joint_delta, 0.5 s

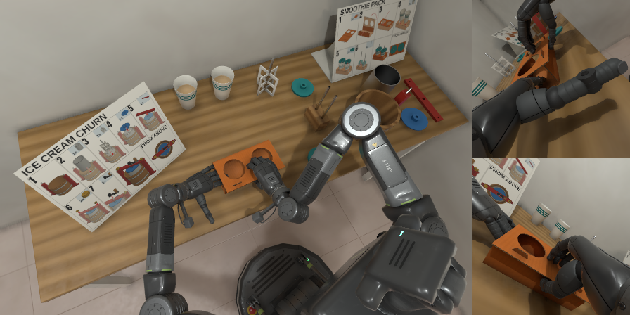R joints 116 12 -122 126 -144 100 -47, 484 -49 62, 47 -10 -88, 86 -17 48, 38, tips 15 20 124, 21 73 126, 4 74 125, -12 74 122, -27 76 109. L joints 74 37 -67 76 114 -67 -67, 543 103 -14, -1 -23 -97, 5 97 -23, 96, tips 123 -11 37, 24 -130 111, 6 -134 118, -14 -128 112, -41 -124 83. Torso joints 189. Base. Camera 286 268 949, 29 -31 -90, -62 -78 8

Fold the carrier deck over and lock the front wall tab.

R504505504503506493495498t500500501i500500500m501497500r500500500l500500500 L529543508466529439466500t500500499i500502501m491496496r500500500l502502503 B500500500
